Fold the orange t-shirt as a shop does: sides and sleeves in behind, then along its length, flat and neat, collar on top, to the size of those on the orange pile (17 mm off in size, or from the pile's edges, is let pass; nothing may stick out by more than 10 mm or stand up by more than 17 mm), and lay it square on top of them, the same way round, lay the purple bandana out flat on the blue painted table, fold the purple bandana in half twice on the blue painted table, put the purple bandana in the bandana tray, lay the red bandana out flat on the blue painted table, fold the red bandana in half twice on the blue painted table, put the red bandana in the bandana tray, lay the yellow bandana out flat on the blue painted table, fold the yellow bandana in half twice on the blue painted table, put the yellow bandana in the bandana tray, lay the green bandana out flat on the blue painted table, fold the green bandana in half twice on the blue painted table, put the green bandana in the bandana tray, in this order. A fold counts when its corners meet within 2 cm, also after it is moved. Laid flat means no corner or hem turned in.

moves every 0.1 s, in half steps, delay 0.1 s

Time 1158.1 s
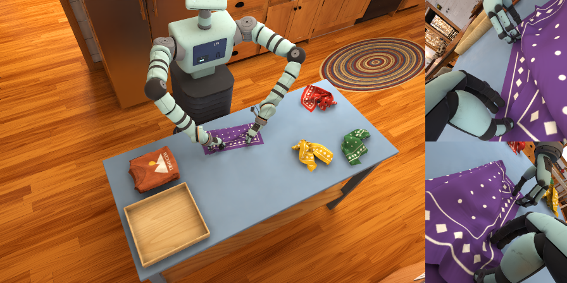C556 R504816450501600500597499526041t513512604i518565605m504567605e438717457 L550816463493599490555512582018t514475604i518444605m504444605e600729532

L510502501
L510502501
L508502503t497507501
L508502503
hold
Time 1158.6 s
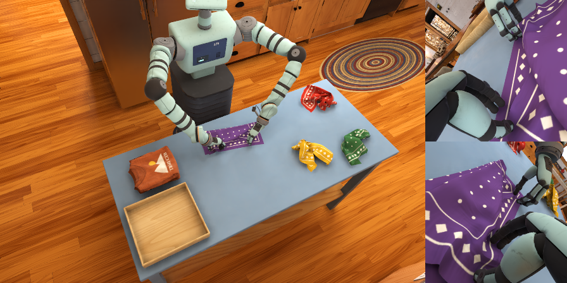C556 R504816450501600500597499526041t513512604i518565605m504567605e438717457 L552816463493599490556512582021t512477605i518444605m504444605e600728532

L504502501
hold
L502500502
hold
Lt498504500
hold
Lt499503500
hold
L504500501t499502500
L510500499
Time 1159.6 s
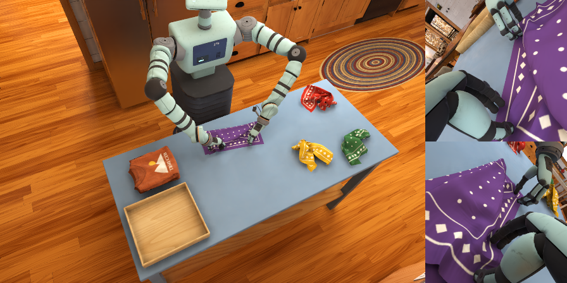C556 R504816450500600500597499526041t513512604i518565605m504567605e438717457 L552816463493599490556512582022t512479605i518444605m504444605e601728532

L518500496t500501500
L520500496
L518500496
L518500496t499501500
L516500496t499500500
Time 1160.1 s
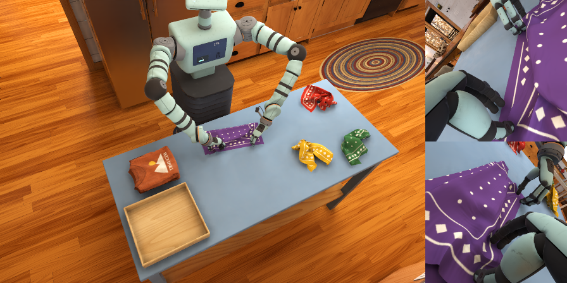C556 R504816450501600500597499526041t513512604i518565605m504567605e438717457 L556816462493599490555512582022t513478604i518444605m504444605e599725531

L516500496t499500501
L514500496
L512500497
L512500497
L512500499
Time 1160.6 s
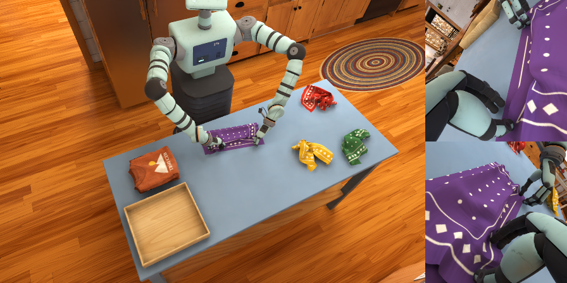C556 R504816450501600500597499526041t513512604i518565605m504567605e438717457 L560816461493599490555512582019t514476605i518444605m504444605e598722529

L510502499t498503500
L508502499t497503500
L508500499
L508500499t497504500
hold
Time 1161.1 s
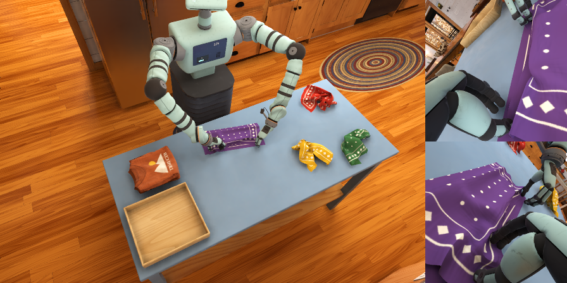C556 R504816450501600500597499526041t513512604i518565605m504567605e438717457 L563816460493599490555512582019t513476604i518444605m504444605e597721529

L502500500
hold
hold
L500500502t498503501
hold
L500498502
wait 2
